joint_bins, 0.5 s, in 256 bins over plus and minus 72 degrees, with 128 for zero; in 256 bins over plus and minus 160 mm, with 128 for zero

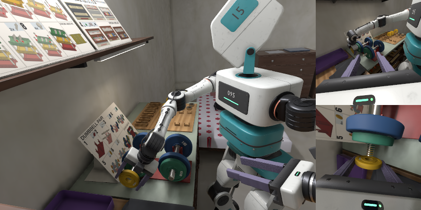R joints 84 -13 -97 43 56 -81 1, 656 11 89, 49 -28 -82, -72 40 -57, 93. L joints 79 116 -86 123 -15 60 -88, 325 285 285, 36 -88 -30, -93 -38 0, 64. Torso joints 352. Base. Camera 638 640 695, -22 -89 -40, -96 28 -10

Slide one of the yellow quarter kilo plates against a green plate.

130 138 128 146 129 124 134 157 128 128 128 128 128 128 128 127 128 128 128 128
